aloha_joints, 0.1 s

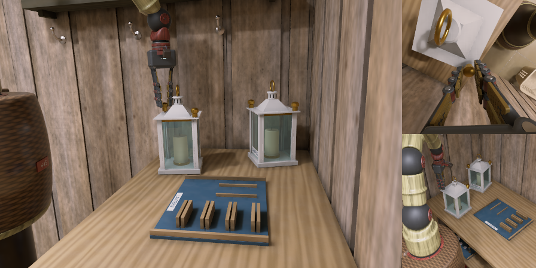R joints -36 21 30 90 0 39 -76, 497 336 234, 0 0 -100, -93 -38 0, 23. Torso joints 412. Base. Camera 636 -793 365, -1 97 -22, 100 0 -4
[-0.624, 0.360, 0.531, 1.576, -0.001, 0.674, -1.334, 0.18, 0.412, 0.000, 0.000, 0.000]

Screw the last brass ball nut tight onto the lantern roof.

[-0.624, 0.369, 0.528, 1.576, -0.001, 0.666, -1.333, 0.10, 0.412, 0.000, 0.000, 0.000]
